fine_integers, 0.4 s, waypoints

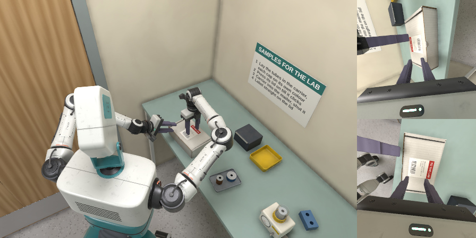R 568 -207 132, 1 0 -100, 77 -64 1, 54. L 561 -93 129, 64 -54 -54, -42 34 -84, 30. Base. Camera -383 -380 1196, 68 18 -71, 25 -97 0
56843,-20708,13249,28406,13258,65,5369,56136,-9297,12941,-10388,22206,-12196,3000,0,0,0

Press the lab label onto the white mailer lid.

54398,-24502,15780,28420,13265,-70,5969,56118,-9306,12939,-10392,22203,-12186,3000,6,-7,0
